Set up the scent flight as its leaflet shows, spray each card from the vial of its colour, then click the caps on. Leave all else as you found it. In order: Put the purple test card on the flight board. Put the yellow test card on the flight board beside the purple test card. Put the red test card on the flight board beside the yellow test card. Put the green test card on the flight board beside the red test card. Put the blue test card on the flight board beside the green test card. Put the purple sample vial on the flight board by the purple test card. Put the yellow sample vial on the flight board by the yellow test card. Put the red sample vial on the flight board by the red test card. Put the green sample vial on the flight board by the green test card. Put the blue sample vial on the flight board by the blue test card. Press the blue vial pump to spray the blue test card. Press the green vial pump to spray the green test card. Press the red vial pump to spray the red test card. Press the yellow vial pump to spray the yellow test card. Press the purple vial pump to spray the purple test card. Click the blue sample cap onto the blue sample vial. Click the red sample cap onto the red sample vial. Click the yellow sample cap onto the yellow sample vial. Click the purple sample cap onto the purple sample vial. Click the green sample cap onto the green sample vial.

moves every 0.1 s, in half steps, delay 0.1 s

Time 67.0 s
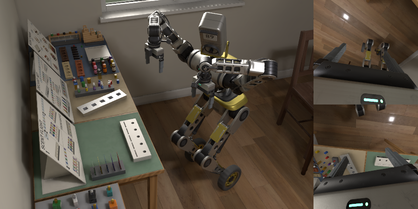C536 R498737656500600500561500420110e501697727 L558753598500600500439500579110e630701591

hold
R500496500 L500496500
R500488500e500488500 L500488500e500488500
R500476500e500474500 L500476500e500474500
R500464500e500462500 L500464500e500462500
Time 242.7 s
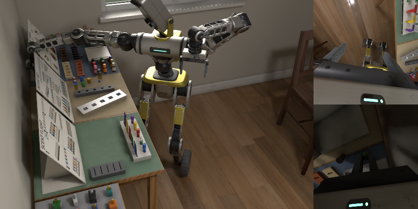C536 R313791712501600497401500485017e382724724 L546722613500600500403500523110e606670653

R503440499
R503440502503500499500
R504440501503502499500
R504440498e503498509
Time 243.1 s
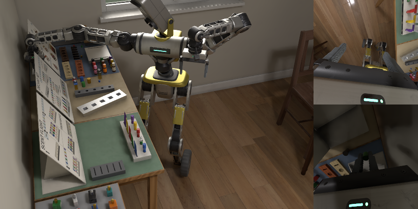C536 R313778713500600499401500485017e383720728 L546722613500600500403500523110e606670653

R504440498500502500500
R504440501500504500500
R506440502
R509438501500504500500
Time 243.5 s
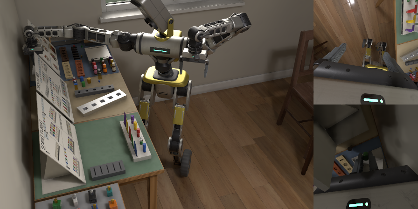C536 R314764713500600500401500488017e384719729 L546722613500600500403500523110e606670653

R528446504
R550456511
R575474520500498500500
R593494522498496499500
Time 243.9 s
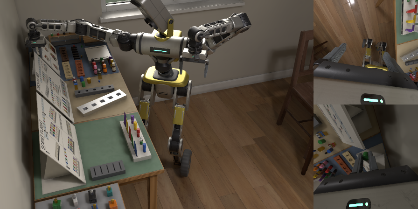C536 R322753714499600500401499489017e387715737 L546722613500600500403500523110e606670653

R604506516499496497500
R610506503498494496500
R608506477498494496500e548498555
R602506454499494497500e532506535
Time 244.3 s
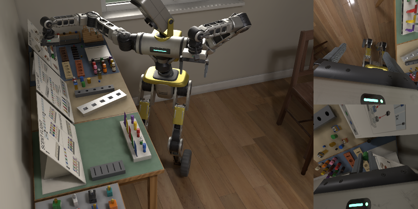C536 R343754716499600500401499485017e400710757 L546722613500600500403500523110e606670653

R589508434499496497500
R579508423499496497500
R576510416498496496500
R577510414498496499500
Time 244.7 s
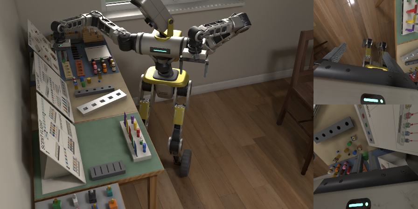C536 R362755702500600500402500482017e404710761 L546722613500600500403500523110e606670653

R576508416498496499500e473508473
R575508418498496499500e466512464
R573508417498496499500
R573508417498496499500
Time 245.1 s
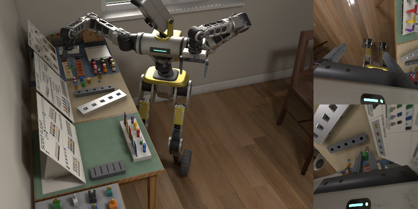C536 R378757685500600499402499479017e398711755 L546722613500600500403500523110e606670653

R573508417498496499500
R575508418498496499500
R575508418499496497500
R573508417498496499500
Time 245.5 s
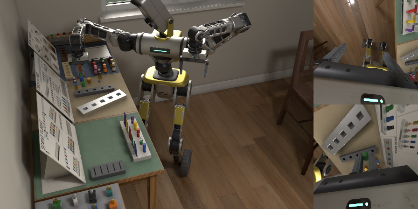C536 R393758667500600499403500476017e389715741 L546722613500600500403500523110e606670653

R572508418498494499500
R572508418
R573508417500496500500
R573506417500496500500e499538373
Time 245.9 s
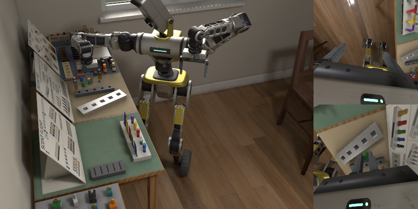C536 R409760649501600498404500473017e381724717 L546722613500600500403500523110e606670653

R575506418498496499500
R574508419498496499500e520512389
R573508417498496499500e527496393
R573506417498496499500e530476403
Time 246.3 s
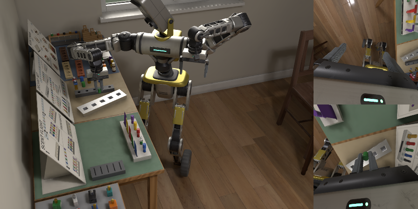C536 R425761632501600498404501470017e383730691 L546722613500600500403500523110e606670653

R572506418497496501500e541478405 Le500500500
R572506418497496501500e547488409
R575508418498496499500e554486413
R573510417498494499500e558482418
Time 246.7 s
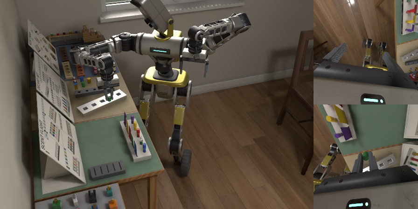C536 R441763614501600498405500468017e392727669 L546722613500600500403500523110e606671653

R573506417
R572508418498496499500
R573508417498496499500
R573508417498496499500
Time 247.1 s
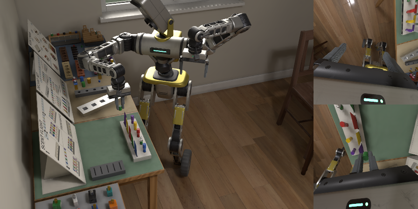C536 R456764597501600498406500465017e406724652 L546722613500600500403500523110e606671653

R573508417498496499500
R572508418498494499500
R570510422
R567514422497496498500
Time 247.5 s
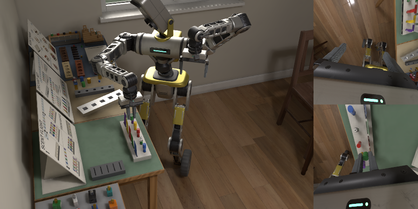C536 R472766579501600498408500462017e427723640 L546722613500600500403500523110e606671653

R553526437496496499500
R533542460
R514542478
R504530491
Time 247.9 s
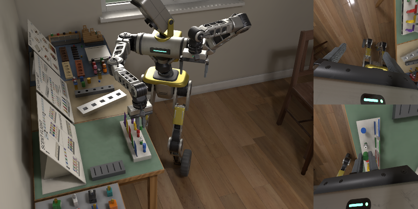C536 R482772568501600497408500460017e448723634 L547722613500600500403500523110e606671653

R499514497
hold
hold
hold
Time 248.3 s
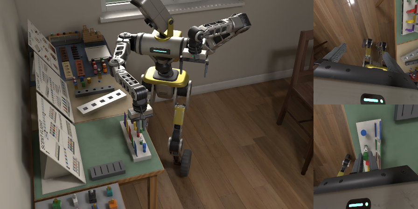C536 R482775567501600496408500460017e450725634 L546722613500600500403500523110e606671653

hold
hold
R499502502
hold
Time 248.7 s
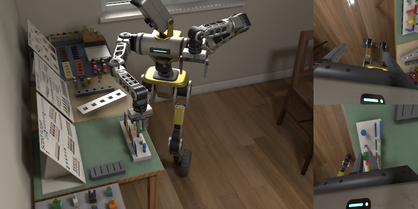C536 R482775567501600496408500460017e450725634 L546722613500600500403500523110e606671653

hold
hold
hold
hold
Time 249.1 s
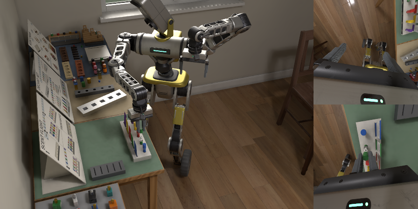C536 R482775568501600496408500460017e449725634 L547722613500600500403500523110e606671653

hold
R501520498
R501540498503500499500
R501546498
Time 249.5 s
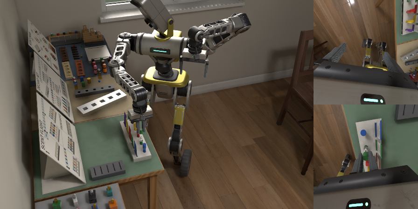C536 R482778567502600496408500460017e450725634 L546722613500600500403500523110e606671653

R503536499
R500528500
R500522500
R500520500
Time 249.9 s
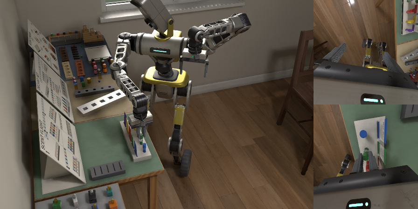C536 R482785567502600497408501460017e451729634 L546722613500600500403500523110e606671653

R500520500
R500520500
R500518500
R499520502500500500500
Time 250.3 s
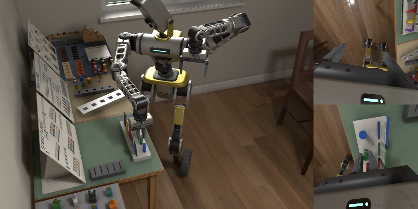C536 R482788567502600497408500460017e452731634 L547722613500600500403500523110e606671653

R499516502
R500500500
R500484500
R502482501
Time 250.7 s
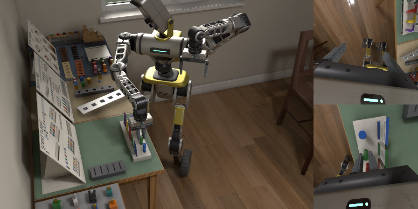C536 R482787567502600497408500460017e451731634 L547722613500600500403500523110e606671653

hold
hold
hold
R500508500
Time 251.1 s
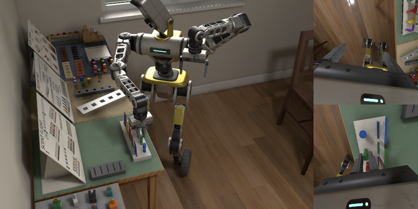C536 R482786567502600497408500460017e451730634 L546722613500600500403500523110e606671653

R500514500500500500511
R500512500
hold
hold
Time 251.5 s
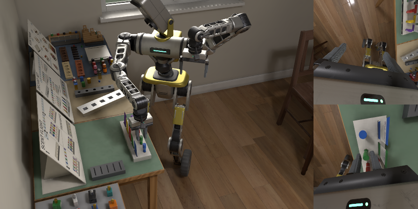C536 R482788567501600497408500460028e451731634 L547722613500600500403500523110e606671653

R500496500
R500474500
R500446500
R500422500
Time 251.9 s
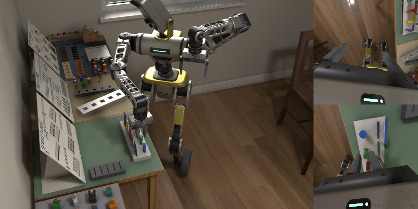C536 R482784567501600497408500460028e451730634 L546722613500600500403500523110e606671653

R499408502500500500540
R487408508500500500540
R471416519500500500538
R450444537
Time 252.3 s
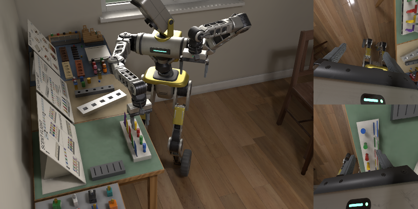C536 R481765569501600497408500460070e449721634 L547722613500600500403500523110e606671653

R433474547
R434494546
R450500537
R470502524
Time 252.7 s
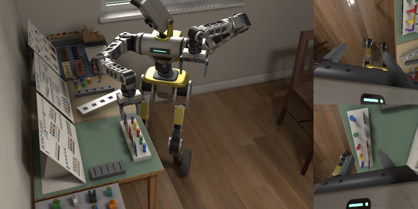C536 R468760577502600496408500460070e431718638 L546722613500600500403500523110e606671653

R485502512
hold
hold
R500500500
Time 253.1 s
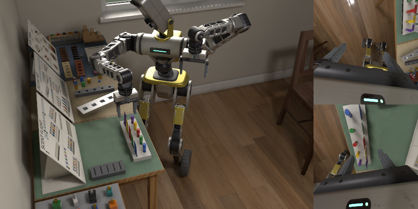C536 R465760580502600497408500460070e425719641 L546722613500600500403500523110e606671653

hold
hold
hold
hold
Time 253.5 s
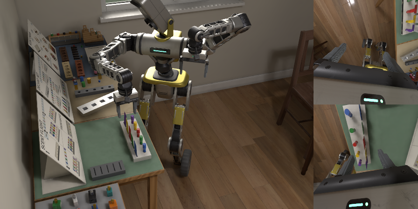C536 R465760580502600497408500460070e425719641 L546722613500600500403500523110e606671653

hold
hold
hold
hold
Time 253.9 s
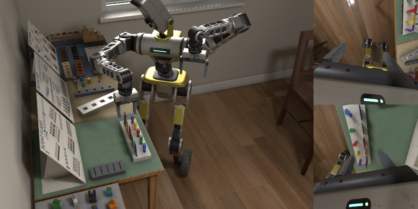C536 R465760580502600497408500460070e425719641 L546722613500600500403500523110e606671653

hold
hold
hold
hold
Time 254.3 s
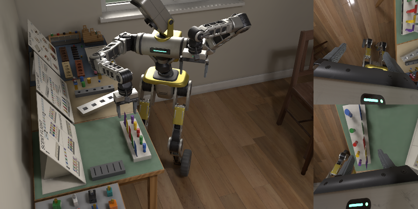C536 R465760580501600497408500460070e425719641 L546722613500600500403500523110e606671653

hold
hold
hold
hold
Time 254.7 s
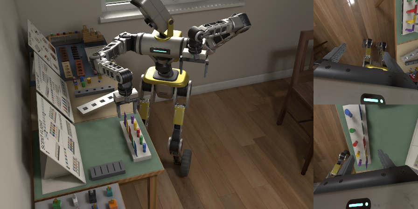C536 R465760580501600497408500460070e425719641 L546722613500600500403500523110e606671653

done
